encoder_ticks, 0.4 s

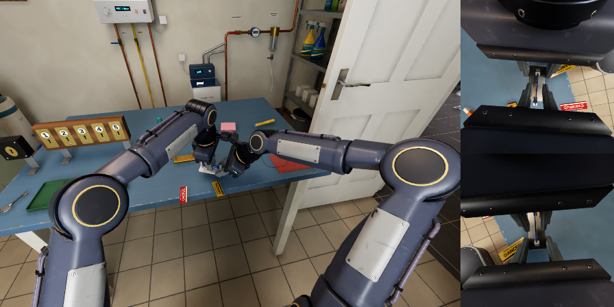R joints 38 25 51 99 -21 35 -49, 551 -158 850, 48 46 -75, 83 -52 21, 35. L joints -31 58 21 45 -35 82 -76, 564 -127 871, 18 -11 -98, -82 53 -21, 20. Torso joints 300. Camera 55 -29 1326, 74 -25 -62, -32 -95 0
2484,2335,2629,3179,1811,2446,1492,35,1700,2710,2291,2557,1648,2982,1182,20,300

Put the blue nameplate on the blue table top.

2487,2335,2631,3180,1813,2444,1491,0,1701,2711,2291,2556,1648,2982,1181,0,300
